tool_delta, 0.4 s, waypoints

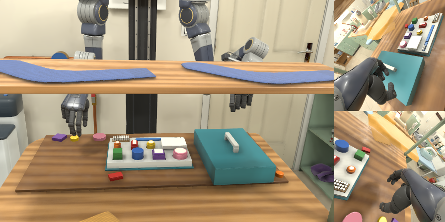R -277 450 996, 0 100 0, -10 0 -100, 62, tips 15 8 125, 23 85 125, 6 85 125, -10 41 65, -21 39 59. L 259 390 1050, 0 100 0, 48 0 88, 11, tips 18 -28 107, 17 -66 108, 6 -44 74, -10 -40 66, -21 -39 60. Base. Camera 541, 1 35 93, 100 -4 0

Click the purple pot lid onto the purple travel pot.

R420454512500500513499t499500500i500500500m500499500r500499501l500500500 L500500500500501500501t500500500i500500500m500500500r500500499l500500500 B500500500
